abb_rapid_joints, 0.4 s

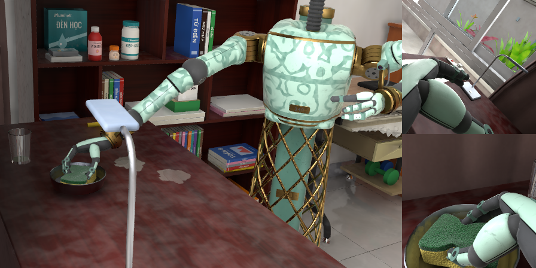R joints 81 24 -32 43 -13 18 112, 538 -494 38, 74 10 -67, 17 -99 3, 36, tips 13 15 105, 18 62 105, 4 65 106. L joints 144 49 13 130 126 -38 -114, 435 96 280, 26 -96 -15, -97 -26 2, 81, tips 13 10 103, 18 -89 104, 3 -89 105. Torso joints 652. Camera 1553 39 567, -92 -21 -34, -25 96 9
T_ROB_R: MoveAbsJ [80.7,23.6,-31.7,42.7,-12.9,18.3,111.5], vmax, fine, tool0;
T_ROB_R: g_MoveTo 35.9;
T_ROB_R: Set_thumb [13.2,15.1,104.7];
T_ROB_R: Set_index [17.6,62.3,105.0];
T_ROB_R: Set_middle [3.8,64.9,105.8];
T_ROB_L: MoveAbsJ [144.0,48.8,12.7,129.7,126.4,-38.3,-113.6], vmax, fine, tool0;
T_ROB_L: g_MoveTo 80.6;
T_ROB_L: Set_thumb [12.7,10.2,103.3];
T_ROB_L: Set_index [17.8,-89.0,104.3];
T_ROB_L: Set_middle [3.4,-89.4,105.3];
Set_torso [652.4];

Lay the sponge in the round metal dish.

T_ROB_R: MoveAbsJ [80.5,22.6,-32.9,43.4,-10.7,18.7,110.7], vmax, fine, tool0;
T_ROB_R: g_MoveTo 45.2;
T_ROB_R: Set_thumb [13.1,10.0,104.6];
T_ROB_R: Set_index [17.7,68.6,105.1];
T_ROB_R: Set_middle [3.8,68.0,105.8];
